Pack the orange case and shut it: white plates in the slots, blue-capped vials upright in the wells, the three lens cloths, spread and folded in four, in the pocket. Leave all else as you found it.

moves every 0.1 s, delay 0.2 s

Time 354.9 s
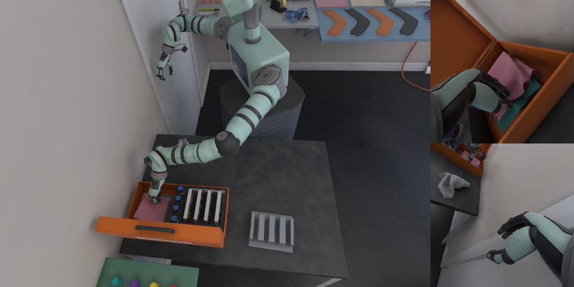C554 R420702502500600500433500426036t513515604i518564605m504564605e438680591 L417749359500600500528500596006t513470604i518452605m503452606e495679376

L501492501
L501485501
L502477503
L502471504
L501469504501501499500
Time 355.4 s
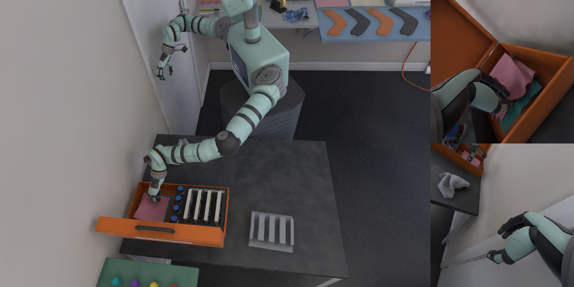C554 R420702502500600500433500426036t513515604i518564605m504564605e438680591 L417746359500600500528500596006t513470604i518451605m503452606e495677375

L500469506502502499500e501484499
L501472505502502499500e502484499
L501476504
L501482504501501500500
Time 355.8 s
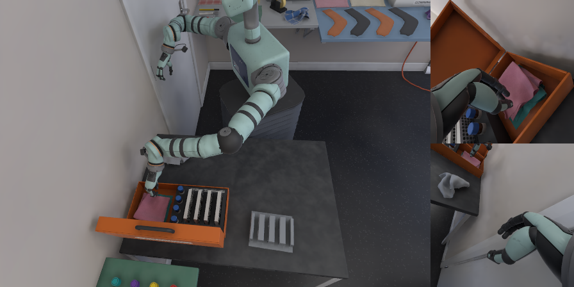C554 R420702502500600500433500426036t513515604i518564605m504564605e438680591 L417732361500600502530498595006t513470604i518451605m503452606e497669373

L501487503501501500500
L500492501
hold
hold
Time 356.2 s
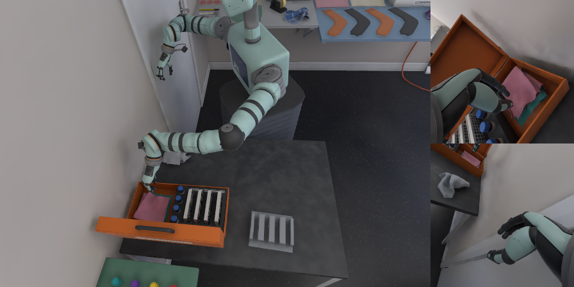C554 R420702502500600500433500426036t513515604i518564605m504564605e438680591 L417725362501600503532497595006t513470604i518451605m503452606e498666373

hold
L504497508500501500500t500505500i500495500m500494500
L507495517499503500500t500511500i500489500m500489500
L509494526499505501500t500512500i500488500m500488500
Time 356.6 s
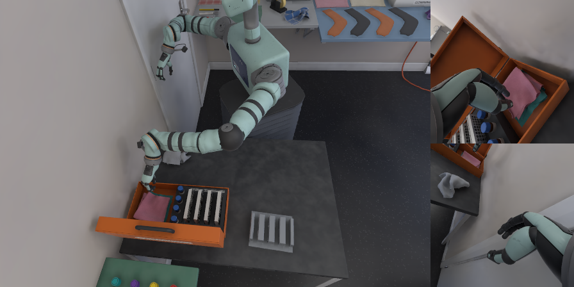C554 R420702502500600500433500426036t513515604i518564605m504564605e438680591 L417725363501600503532497595008t513471604i518451605m503451606e498666373

L511493533499507501500
L512493536499507500500
L512496536499507500500
L513501535499509500500
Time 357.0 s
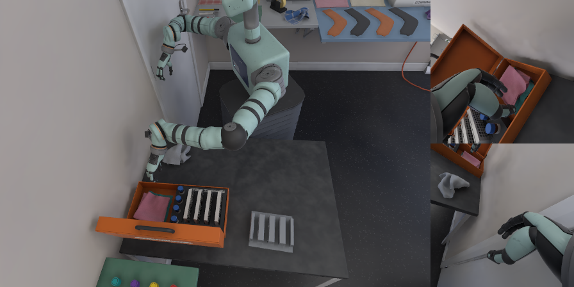C554 R420702502500600500433500426036t513515604i518564605m504564605e438680591 L421723376500600501541499591031t513482604i518439605m503439606e500663371

L514506535500511500500
L514509534501511499500
L514510533501511499500
L513510530500510500500
